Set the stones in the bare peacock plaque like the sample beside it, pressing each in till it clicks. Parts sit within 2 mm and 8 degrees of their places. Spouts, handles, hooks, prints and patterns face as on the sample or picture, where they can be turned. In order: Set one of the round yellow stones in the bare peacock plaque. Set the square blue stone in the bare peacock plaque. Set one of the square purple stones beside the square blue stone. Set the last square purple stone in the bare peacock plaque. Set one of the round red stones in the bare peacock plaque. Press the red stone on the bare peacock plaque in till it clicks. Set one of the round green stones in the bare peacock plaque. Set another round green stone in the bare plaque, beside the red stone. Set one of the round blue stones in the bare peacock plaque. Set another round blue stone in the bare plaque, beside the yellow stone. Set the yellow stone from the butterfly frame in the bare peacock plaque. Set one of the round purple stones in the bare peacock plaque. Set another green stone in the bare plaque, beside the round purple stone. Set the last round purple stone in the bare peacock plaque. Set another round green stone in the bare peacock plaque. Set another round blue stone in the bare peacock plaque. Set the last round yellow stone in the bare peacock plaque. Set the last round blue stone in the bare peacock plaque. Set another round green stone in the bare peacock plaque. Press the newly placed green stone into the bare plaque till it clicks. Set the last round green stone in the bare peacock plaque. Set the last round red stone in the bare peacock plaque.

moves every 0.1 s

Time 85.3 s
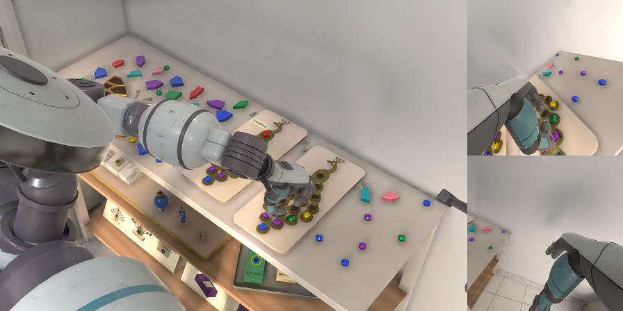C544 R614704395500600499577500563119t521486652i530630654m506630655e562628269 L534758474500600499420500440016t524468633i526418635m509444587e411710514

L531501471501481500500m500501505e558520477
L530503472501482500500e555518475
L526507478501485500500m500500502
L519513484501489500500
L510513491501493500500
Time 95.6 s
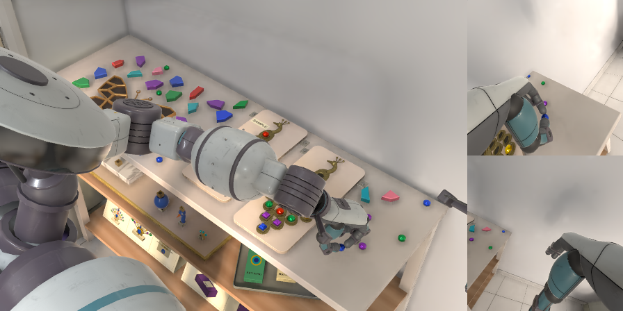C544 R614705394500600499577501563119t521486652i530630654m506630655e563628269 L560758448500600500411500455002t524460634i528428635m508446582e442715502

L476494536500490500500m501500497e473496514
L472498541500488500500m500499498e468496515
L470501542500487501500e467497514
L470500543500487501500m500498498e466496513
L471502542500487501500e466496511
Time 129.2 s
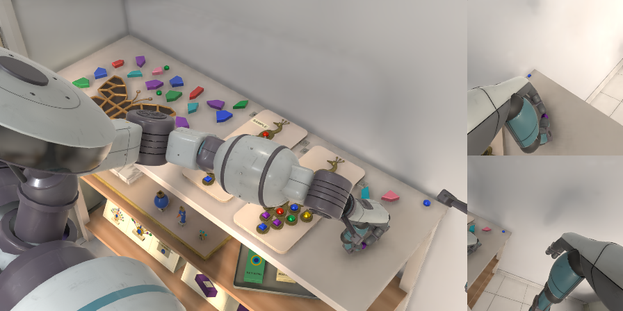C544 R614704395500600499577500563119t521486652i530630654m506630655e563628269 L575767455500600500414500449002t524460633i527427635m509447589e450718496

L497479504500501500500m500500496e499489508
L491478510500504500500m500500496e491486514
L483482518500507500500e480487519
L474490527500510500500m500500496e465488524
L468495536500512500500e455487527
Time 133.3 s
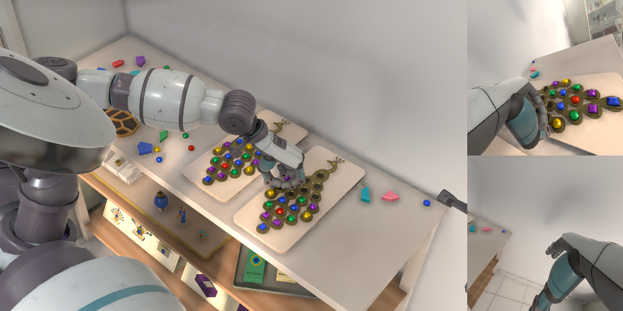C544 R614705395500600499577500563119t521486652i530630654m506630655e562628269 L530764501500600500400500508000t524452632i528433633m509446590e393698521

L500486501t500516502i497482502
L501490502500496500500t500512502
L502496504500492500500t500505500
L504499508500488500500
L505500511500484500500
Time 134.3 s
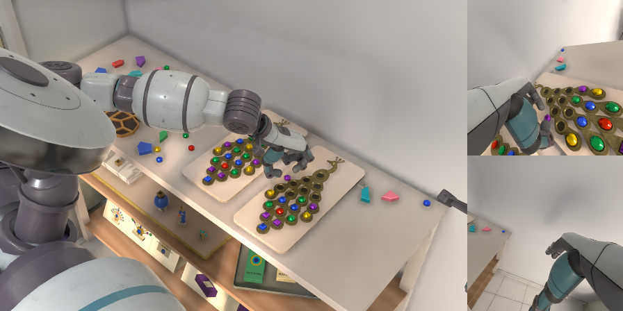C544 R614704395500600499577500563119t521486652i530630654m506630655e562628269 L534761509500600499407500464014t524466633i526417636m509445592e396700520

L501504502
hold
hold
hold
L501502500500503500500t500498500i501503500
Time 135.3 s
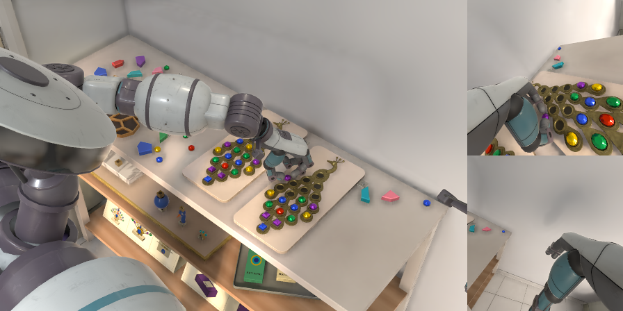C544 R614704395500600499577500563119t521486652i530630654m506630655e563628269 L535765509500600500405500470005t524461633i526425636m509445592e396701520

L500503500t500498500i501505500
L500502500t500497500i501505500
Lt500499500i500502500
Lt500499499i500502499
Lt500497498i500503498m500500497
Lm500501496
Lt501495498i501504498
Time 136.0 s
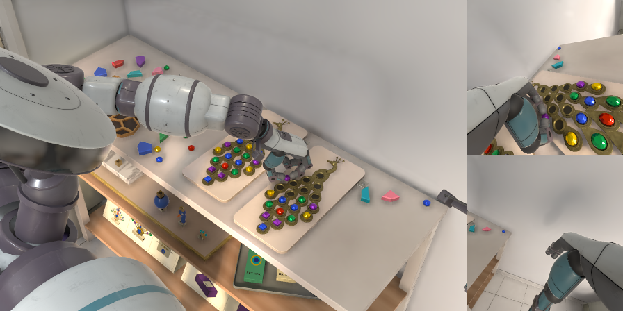C544 R614704395500600499577500563119t521486652i530630654m506630655e563628269 L535766509500600500405500470003t524460633i527428636m509446590e396702520

L500498500m500500496
L500494500
L500487500
L500482500500501500500i500505498m500500497
L499482499500503500500
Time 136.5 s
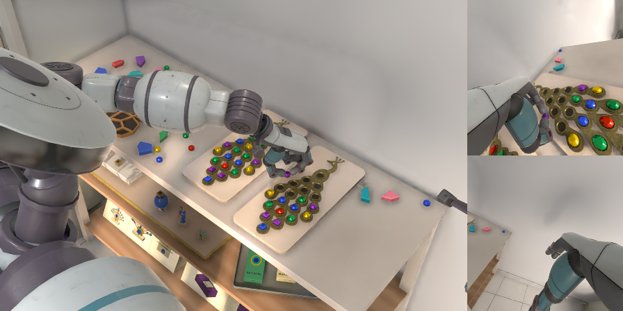C544 R614704395500600499577500563119t521486652i530630654m506630655e562628269 L535761509500600500405500470003t524460633i527428636m509446585e396700520

L498486497500506500500t500494498i501506497m500500496
L497493495500510500500
L496498494499513500500m500500497e496491503
L494501493499515500500m500499497
L494501492500516500500
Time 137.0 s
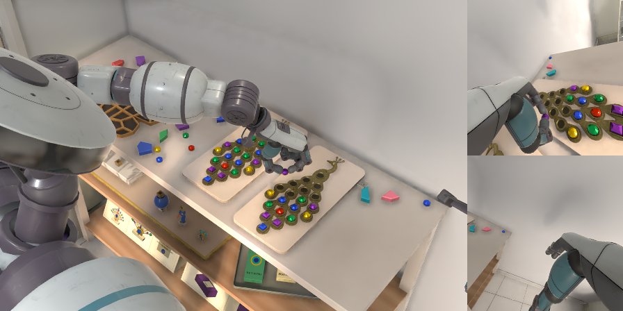C544 R614704395500600499577500563119t521486652i530630654m506630655e562628269 L533757506500600500401500489003t524460633i527428636m509445580e394696522

L495505492500515500500
L496506494499512500500
L497506496499508501500
L498504498499505501500
hold
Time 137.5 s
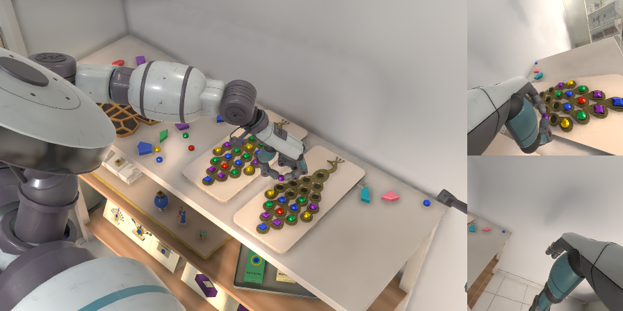C544 R614704395500600499577500563119t521486652i530630654m506630655e563628269 L531760504500600500400500509003t524460633i527428636m509445579e393695522

L500501500500501500500
L500500499
hold
Lt501493497i501507496
L499501497t502490496i502509495
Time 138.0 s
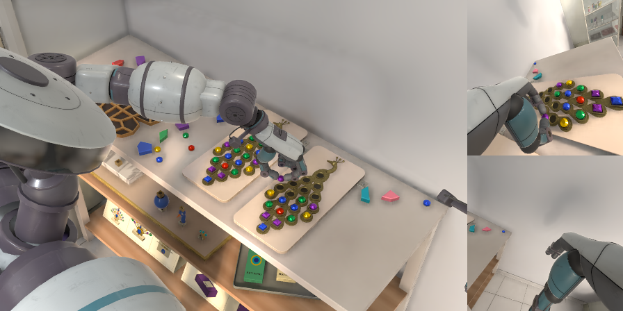C544 R614704395500600499577500563119t521486652i530630654m506630655e562628269 L531760503500600500401500510003t524460633i527428636m509445579e393695522

L499503494
L499504493i502510495
L499505494
L499506496
L500507499
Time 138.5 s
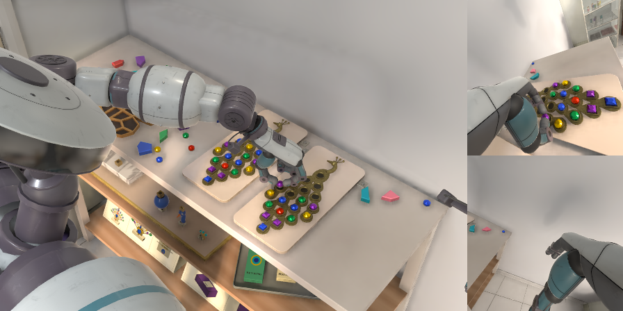C544 R614704395500600499577500563119t521486652i530630654m506630655e563628269 L530762500500600500401500510003t524460634i527429636m509445579e393697521

L500506500
L500506500
L500506500
L499507499
L499509499
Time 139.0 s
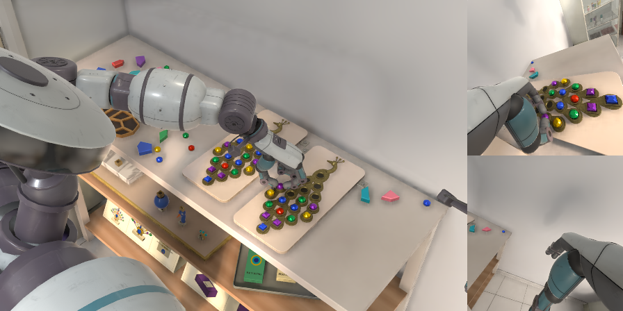C544 R614704395500600499577500563119t521486652i530630654m506630655e563628269 L530764501500600500401500510003t524460633i527428636m509445579e393698521

L499511499
L499512499
hold
L499511499
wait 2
L499508499t501495499i501505498
L499503499t500499500i500501500e499497501
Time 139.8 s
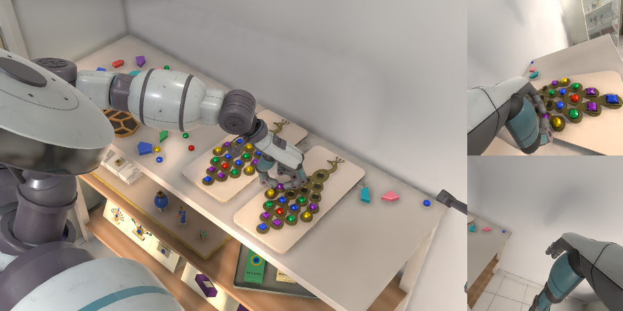C544 R613704394500600499577500563119t521486652i530630654m506630655e563628269 L530765501500600500401500510003t524460632i527428635m509445579e393698521

L499495499t500501500i500499500
L498486500
L492481505500498499500t500502500i500499500
L484483512500495500500t500504500i499495500m500501504
L474491520500492500500t500507502i499491500m500501508
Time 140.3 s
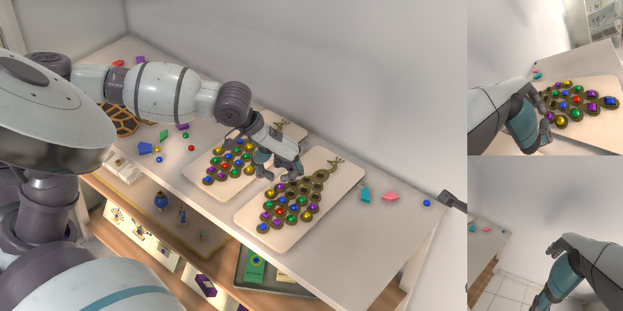C544 R614704394500600499577500563119t521486652i530630654m506630655e562628269 L527758503500600500400500507006t524462632i527426636m509445580e389694522

L468497527500490500500t500506501i499491500m500502509
L462501531500489500500m500500508e461486499
L461501531500488500500t500500499m499500506e460484498
L461499531500488500500t500499500
L461500531500488500500
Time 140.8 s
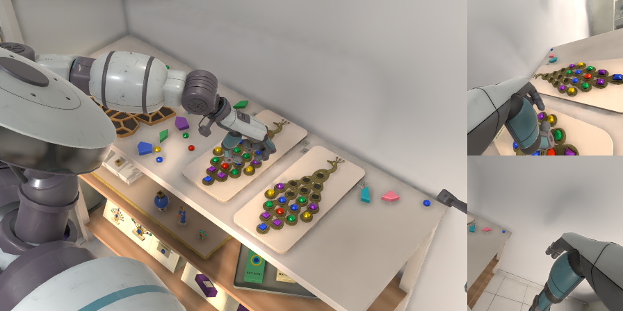C544 R614704395500600499577500563119t521486652i530630654m506630655e562628269 L507757519500600500401500486015t524467633i526417636m508446592e368687521

L460501531500488501500
L461501531500488501500
L461500532500488500500
L461501531500488500500
L461500531500488500500
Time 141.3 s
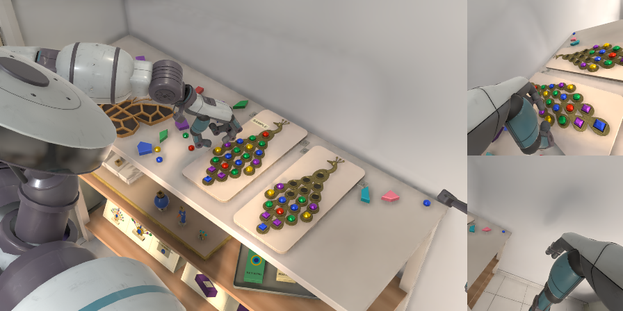C544 R614704395500600499577500563119t521486652i530630654m506630655e562628269 L486758536500600500407500464015t524467634i526417636m508446592e350680517

L461500531500488500500e473480491
L461502531500488501500m500500501
L464503529501489501500
L471509523501491500500
L480513516500494500500
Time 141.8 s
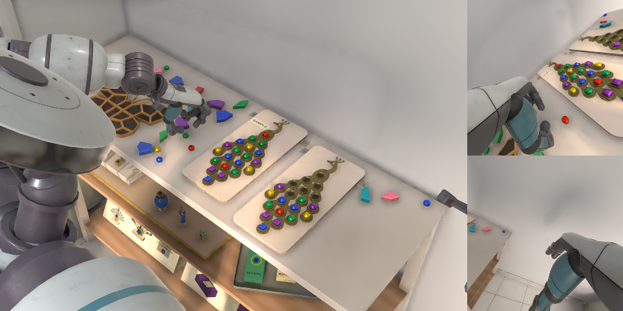C544 R614704395500600499577500563119t521486652i530630654m506630655e563628269 L466759552500600500416500445015t524467634i526417636m508446593e337671513

L490513509
L496509504
L500505500
hold
hold
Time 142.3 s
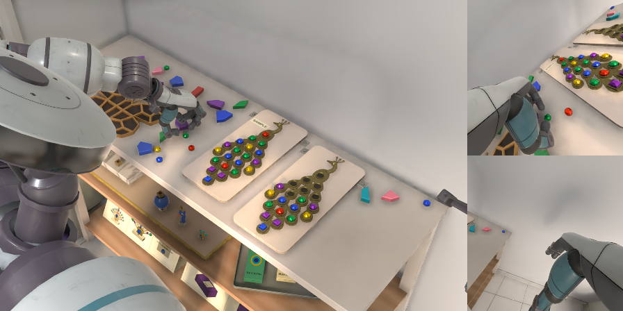C544 R614704395500600499577500563119t521486652i530630654m506630655e562628269 L464763554500600500418500443015t524467634i526417636m508446593e337672512

L500500500500499500500
L500500500
hold
hold
L501501500500495500500
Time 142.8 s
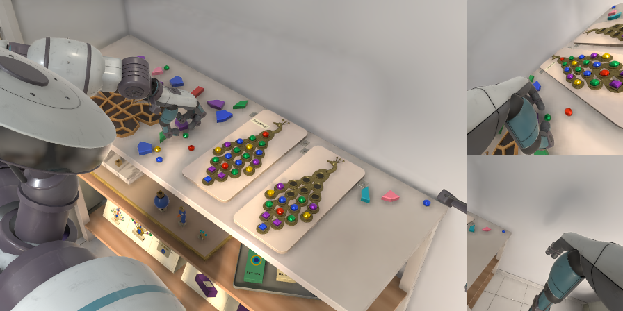C544 R614704395500600499577500563119t521486652i530630654m506630655e562628269 L464763554500600500419500442015t524467634i526417636m508446593e337672512

L501503501500490500500
L502507501501488500500
L502510501501487500500
L502510501500488500500
L502508501500490500500
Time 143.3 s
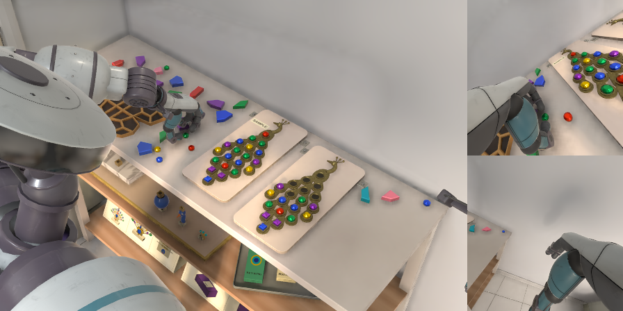C544 R614704395500600499577500563119t521486652i530630654m506630655e562628269 L465767555500600500433500425015t524467634i526417636m508446593e340675513

L501506501
L500504500501498501500
hold
L500501499500500500500
hold
hold
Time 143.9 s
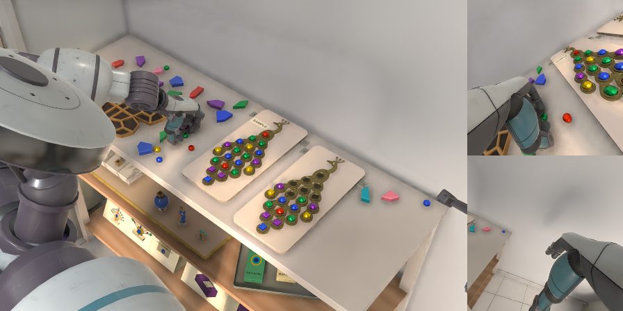C544 R614704395500600499577500563119t521486652i530630654m506630655e563628269 L465769555500600500436500423015t524467634i526417635m508446593e341677513

L500498500t500498500i500502500
L500496500t500495500i500505500
L500495500i500505500
L500497500i500505500
Li501505500
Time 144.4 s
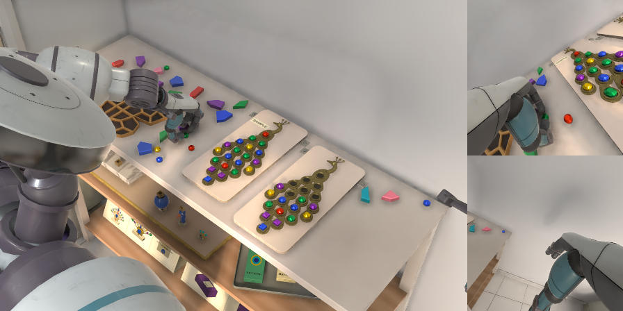C544 R614704395500600499577500563119t521486652i530630654m506630655e562628269 L465767555500600500436500423008t524462634i526422636m508446593e340676513

L500501500t500499500i501505500
Lt500498500i501505500
L500501500t500497500i500505500
L500501500t500496500i500505500
Lt500499500i500502500
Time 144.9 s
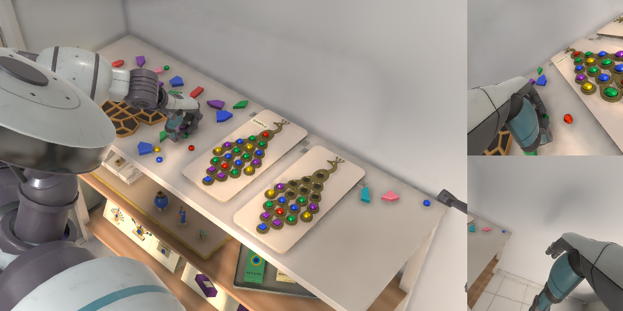C544 R614704395500600499577500563119t521486652i530630654m506630655e562628269 L465767555500600500436500423002t524460634i527429636m508446593e340676513

Lt500498498i500502498m500500499
Lt501496497i501504497m501500497
L500501500t501494497i501506497m501501496
L500497500m500500496
L500492500m500500496
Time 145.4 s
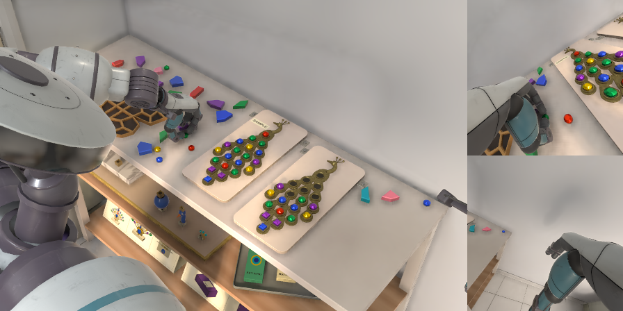C544 R614704395500600499577500563119t521486652i530630654m506630655e562628269 L465767555500600500436500423002t524461633i527429636m509446589e340676513

L502484499m500500496
L504479497500501500500m500500496
L511479491500503500500
L520483485500505500500i501506497m500500496e510500505
L530490476500507500500
